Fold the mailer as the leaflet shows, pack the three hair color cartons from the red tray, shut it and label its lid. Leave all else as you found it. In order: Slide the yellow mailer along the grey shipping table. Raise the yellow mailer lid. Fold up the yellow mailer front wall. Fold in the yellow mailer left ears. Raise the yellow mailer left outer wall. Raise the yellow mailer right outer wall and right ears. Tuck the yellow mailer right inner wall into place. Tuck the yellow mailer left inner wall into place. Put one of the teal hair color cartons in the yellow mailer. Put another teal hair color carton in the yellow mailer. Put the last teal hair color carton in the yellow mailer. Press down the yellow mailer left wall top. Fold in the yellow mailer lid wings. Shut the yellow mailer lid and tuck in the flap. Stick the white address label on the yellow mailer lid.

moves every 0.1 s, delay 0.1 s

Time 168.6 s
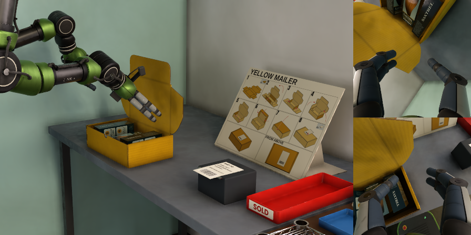C515 R482607652567571521530500405059t500462645i512537647m488537647e396557557 L434595715570571503436561547065t500542645i512459647m488459647e335560659

hold
R500499499
R500499499
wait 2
R503487502493488494500t500505500i500495500m500495500 L501510495489492503500
R508476504486476489500t500503500i500497500m500497500 L502521490479484506500
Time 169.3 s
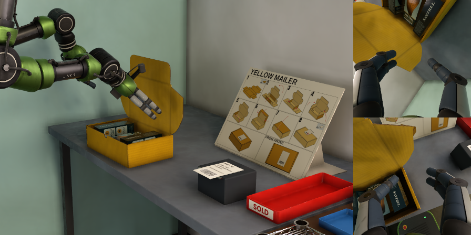C515 R483605652567571521530500405059t500462645i512537647m488537647e396555557 L434594715570571503436561547065t500542645i512459647m488459647e335558659

R512469507482465485500i500497500m500497500 L504529487470478508500
R513471507482461484500t500503500i500498500m500497500 L504533486467475509500
R514475507484459484500t500507499i500494499m500494499 L504533486466475509500
R514478507486458484500t500502500i500498500m500498500 L503533485466475510500
R515482507489457484500t500499500 L503533485466475510500
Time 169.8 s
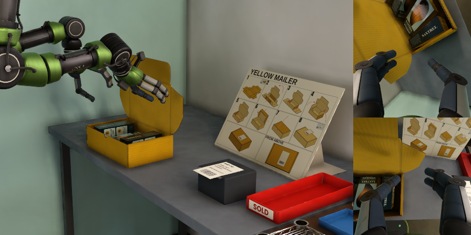C515 R487595655567564537565472429048t500467645i512533647m488532647e397556564 L436605710563577494423564503065t500542645i512459647m488459647e343559664

R516485508491456484500 L503533486467476510500
R518488508495456485500m500501500 L502535487469478510500
R519490509499456485500 L502537489472482511500
R519491509504456486500 L502536493479490510500
R519492508508455487500 L501532496486497509500
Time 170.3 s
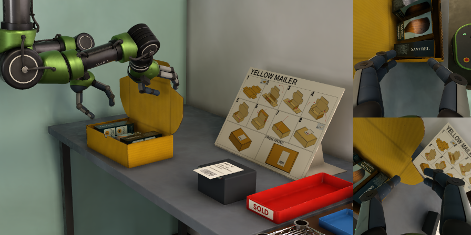C515 R494589659549556567584449481048t500467645i512532647m488532647e407558575 L437620704556580478423541452065t500542645i512459647m488459647e352558671

R519492508512456488500 L500521498493501506500
R518491508515457489500
R518490509518458489500 L498509500t500505501
R516489511519461490500
R505493517515472493500 Lt500508502
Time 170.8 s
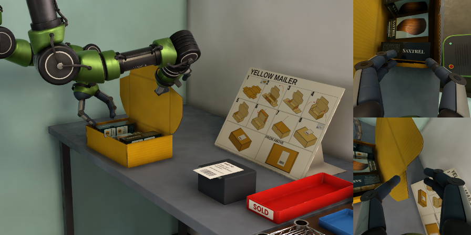C515 R501586663506537593572434521049t500467645i512532647m488532647e430557584 L437626703550581468421527445060t500536644i512459647m488459647e359557677

R492497523 Lt500509502
R480502527 L498507501t500510502
R477503528 Lt500511502
R476504527
R479503526500500498500 Lt500512501
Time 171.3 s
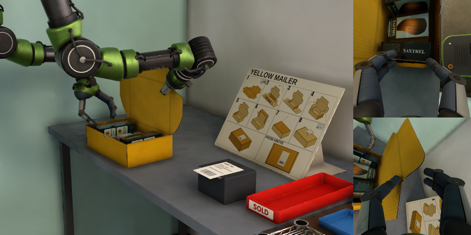C515 R498585672485525596562427529049t500467645i512532647m488532647e438554589 L438626703549581468421526445061t500538645i512459647m488459647e359557677

R487503518501496494500 Lt500513501
R495501509501491488500
R501500502502487483500 Lt500514501
R503499498502486481500 Lt500514500
R503499497502486481500 Lt500514500
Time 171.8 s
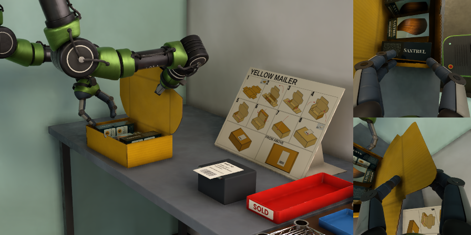C515 R494586678480525595551420532049t500467645i512532647m488532647e437555591 L438626703549581468421526445063t500539646i512459647m488459647e360557677

R502498496502486481500 Lt500514500
R501497496502486481500 Lt500514500
R500496496502485481500
R499496495502485480500 Lt500514500
R499496495503486480500
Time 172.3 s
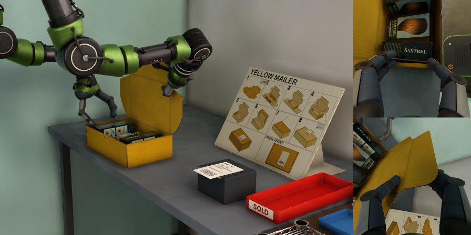C515 R494585676468529590521409537050t500466645i512532647m488532647e439554592 L438626703549581468421526445064t500541645i512459647m488459647e360557677

R497497495505488480500 Lt500514500
R496498495507490480500t500502501
R496500495510492480500i500499499 Lt500514500
R496501495512493479500t500503500
R495503495513495479500
